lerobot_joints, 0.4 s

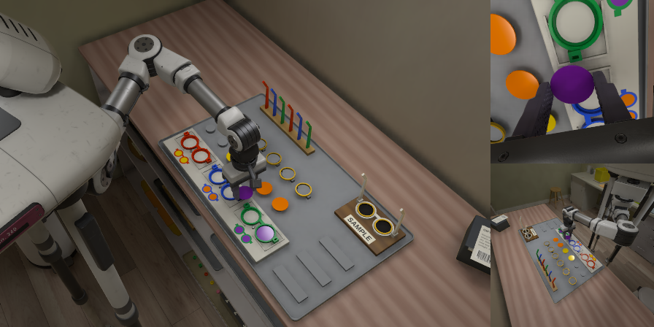R joints -23 102 92 127 82 82 6, 530 -247 69, 0 0 -100, -94 33 0, 46. Torso joints 607. Base. Camera -111 -735 1134, 52 39 -76, 59 -81 -1
{"j1.pos": -23.4, "j2.pos": 102.0, "j3.pos": 91.7, "j4.pos": 127.5, "j5.pos": 81.6, "j6.pos": 81.6, "j7.pos": 6.3, "grip.pos": 42, "t1.pos": 606.8, "forward.pos": 0.0, "left.pos": 0.0, "turn_left.pos": 0.0}

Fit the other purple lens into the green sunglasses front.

{"j1.pos": -14.0, "j2.pos": 101.6, "j3.pos": 93.6, "j4.pos": 126.1, "j5.pos": 82.7, "j6.pos": 80.3, "j7.pos": -1.5, "grip.pos": 39, "t1.pos": 606.7, "forward.pos": 0.0, "left.pos": 0.0, "turn_left.pos": 0.0}
